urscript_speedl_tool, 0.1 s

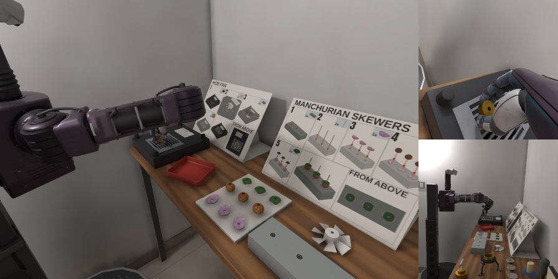R -227 402 820, 1 100 0, -92 1 40, 19, tips 9 24 104, 20 53 105, 5 57 105, -9 36 47, -18 35 43. Base. Camera 491, -2 44 90, 100 5 0

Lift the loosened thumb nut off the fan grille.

speedl(in_tool([0.049, 0.056, 0.005, -0.06, -0.03, 0.65]), a=5)
rq_move(242)
set_thumb([0.000, 0.000, 0.000])
set_index([0.000, 0.000, 0.000])
set_middle([0.000, 0.000, 0.000])
set_ring([0.000, 0.000, 0.000])
set_little([0.000, 0.000, 0.000])
set_base([0.000, 0.000, 0.00])
